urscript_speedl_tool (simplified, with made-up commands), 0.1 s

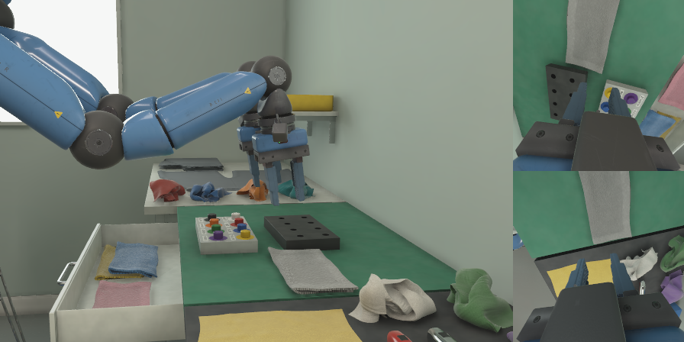R 60 194 948, 15 99 3, 97 -16 18, 38. L 25 193 1133, 15 99 3, -97 16 -19, 38. Base. Camera 1181, 0 15 99, 100 -1 0

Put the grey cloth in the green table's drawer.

right: speedl(in_tool([-0.002, -0.019, 0.119, 0.00, 0.00, 0.00]), a=5)
right: rq_move(151)
left: speedl(in_tool([0.003, 0.020, 0.118, 0.00, 0.00, 0.00]), a=5)
left: rq_move(153)
set_base([0.000, 0.000, 0.00])
